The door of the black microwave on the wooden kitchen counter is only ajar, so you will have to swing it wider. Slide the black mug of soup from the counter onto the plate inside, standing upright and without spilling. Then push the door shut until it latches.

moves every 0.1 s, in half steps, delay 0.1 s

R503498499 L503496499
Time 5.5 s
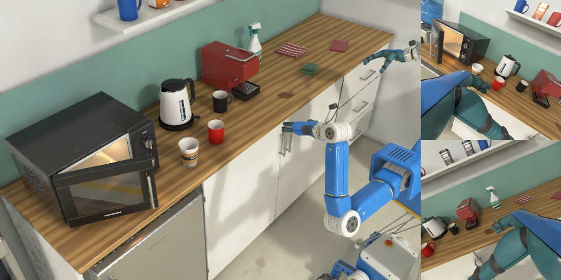C538 R684742690419548467467508594096t515488623i521606624m504606625e776785703 L582744582511549586599487495096t515512623i521394624m504394625e611792503

R503494499 L503494499
R503484499e500488500 L503484499e500488500
R503472499e500474500 L504470500e500474500
R504460497e500462500 L504458500e500462500
R505450498e500454500 L505450498e500452500
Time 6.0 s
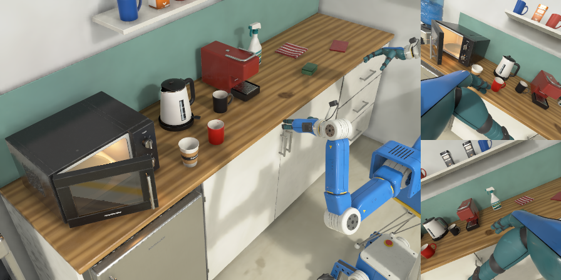C538 R683738690419548467467508594096t515488623i521606624m504606625e776782703 L582740582511549587599487495096t515512623i521394624m504394625e611789503

R504440500e497446501 L503440499e500442500
R503444499e497448501 L503444499e499446502
R503448499e497450501 L503446499e499450502
R503452499e500456500 L503452499e500456500
R503452499e500454500 L503450499e500454500
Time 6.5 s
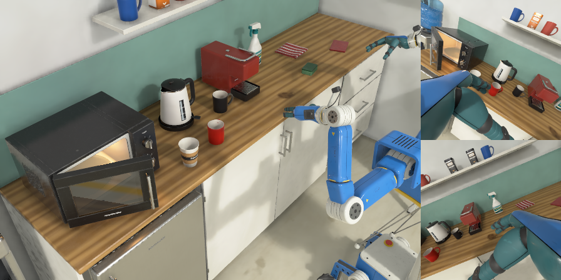C538 R684724690419548467467508594096t515488623i521606624m504606625e775768703 L582726582511549586599487495096t515512623i521394624m504394625e611776503

R503452499e500456500 L503452499e500456500
R504452500e500456500 L503452499e500454500
R504456500e500458500 L503456499e500458500
R503460499e500462500 L503458499e500460500
R503460499e500462500 L503458499e500462500
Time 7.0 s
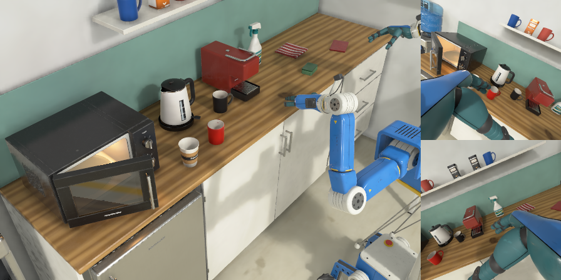C538 R684713690419548467467508594096t515488623i521606624m504606625e775756703 L582715582511549586599487495096t515512623i521394624m504394625e611764503

R503456499e500460500 L504456500e500458500
R503456499e500460500 L504456500e500460500
R503464499e503466499 L504464497e503466499
R504476500e504478500 L503476499e504478497
hold
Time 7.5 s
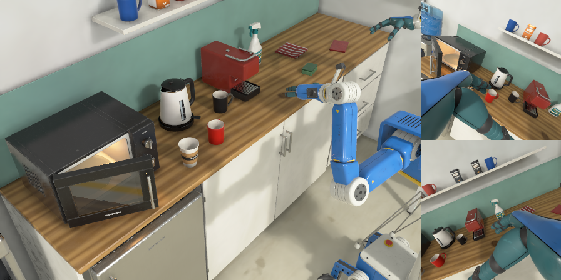C538 R683703690419548467467508594096t515488623i521606624m504606625e775746703 L582705582511549587599487495096t515512623i521394624m504394625e611754503

R503496499
L503496499
hold
hold
B501501502
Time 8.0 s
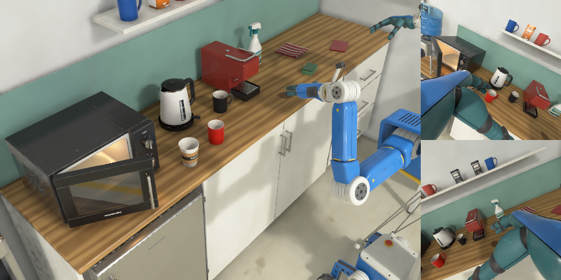C538 R683702690419548467467508594096t515488623i521606624m504606625e776745703 L582704582511549586599487495096t515512623i521394624m504394625e611753503

B507505511
B517513526
B527522543
B534529555
B538533562
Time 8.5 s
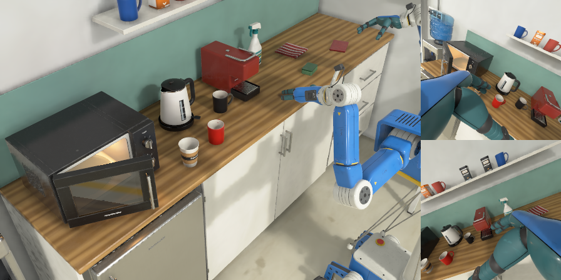C538 R664702689422548459458508590096t515488623i521606624m504606625e757745709 L574703572502549587599488505096t515512623i521394624m504394625e609752496

B540534564
B536531559
B530525549
B521516535
B510507518
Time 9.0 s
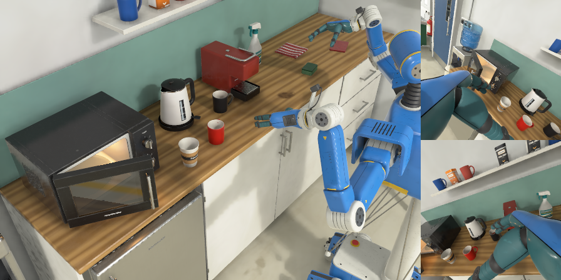C538 R613703674433549444440508579096t515488623i521606624m504606625e702745715 L549705540484549586596486525096t515512623i521394624m504394625e603753476

B507503512
B516505522
B529510537
B539515551
B546519560
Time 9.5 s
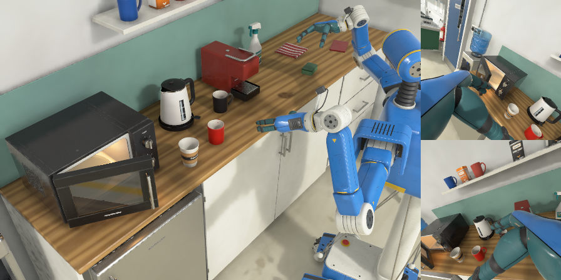C538 R598702670438547437432508573096t515488623i521606624m504606625e679745717 L548703531475549583593488535096t515512623i521394624m504394625e603752470

B549520564
B546518561
B539514553
B529510540
B516505522
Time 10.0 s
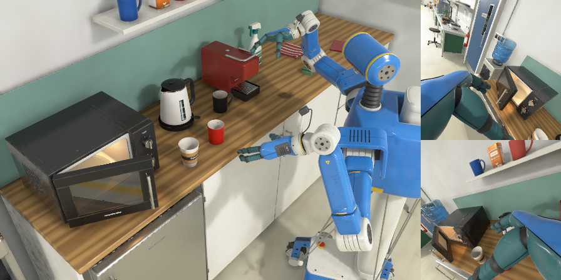C538 R551703648454549426418508556096t515488623i521606624m504606625e622745715 L532705502458549577583486554096t515512623i521394624m504394625e604753457

hold
hold
hold
hold
hold
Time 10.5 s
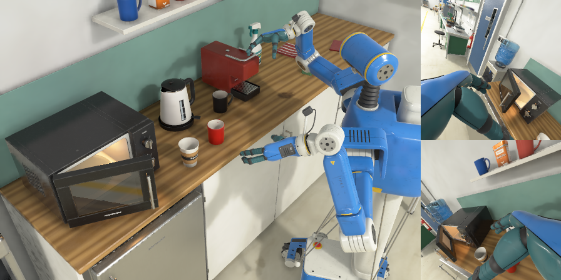C538 R549702648455548425417508555096t515488623i521606624m504606625e613745714 L534704500456549575582487556096t515512623i521394624m504394625e604752455

hold
hold
hold
hold
hold
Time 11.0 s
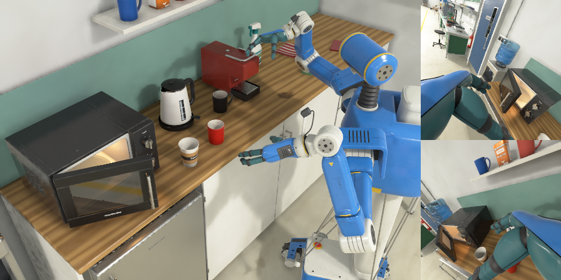C538 R548702647456548425417508555096t515488623i521606624m504606625e613745713 L533704500456549575582487556096t515512623i521394624m504394625e604752454

R500510513500504500500 L501508516500504500500t500495501i500505501m500506500
R496526527502508501500 L500522533499506502500t500489501i500512501m500512500
R494544544502512501500 L499538553498510504500t500488501i500514501m500512500
R493556556503516499500 L498550568496514503500t500487500i500511500m500512500
R491566565503520499500 L497558579496518503500t500488500i500511500m500512500
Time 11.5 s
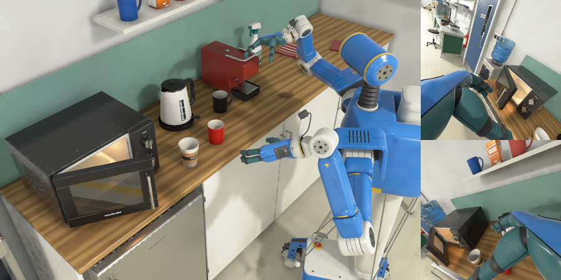C538 R546709653450549428420507560096t515488623i521606624m504606625e618749715 L532711508460549577585489552079t515500624i521408626m504406625e604756455

R489572568503520499500 L496564582498520504500t500488500i500511500m500512500
R487576572504520500500 L495568584498520504500t500487500i500511500m500512500
R488574570504522500500 L495566584496520503500t500496500i500501500m500501500
R488574570504522500500 L492566585496520503500t501486498i500508499m500504499
R487574569504522502500 L487564582498520504500t500498500i500504500m500504500
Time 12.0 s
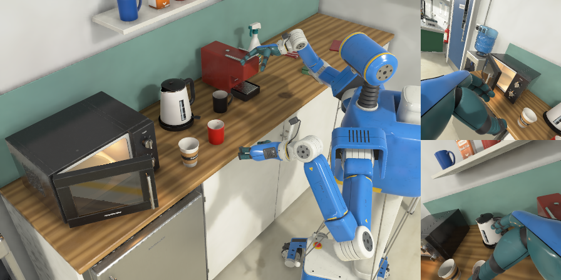C538 R542729672438551441433506574096t515488623i521606624m504606625e632764717 L531729530473551582593492536050t515485624i521420626m504419625e604764456

R487574569502522501500 L478562583498520504500t500498500e488498501
R487576569503522499500 L469562583498520504500t500495500i500505500m500502500
R487574567504522500500 L472562582498518504500t500501500i500500499m500501500
R487576569504522500500 L476564582498518504500i500499500
R487574569504522500500 L485566582498518504500
